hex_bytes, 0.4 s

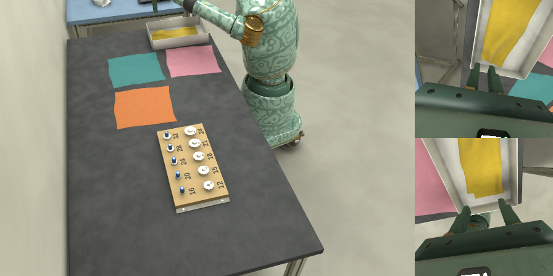R -77 934 1839, 0 100 0, -26 0 97, 60. L -275 932 1849, 1 100 1, 26 1 -97, 18. Base. Camera 1078, 0 72 69, 100 0 0

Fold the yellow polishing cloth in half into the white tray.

7CB8EF8B8800800800A1F7B08008FE800800800D5D800800800
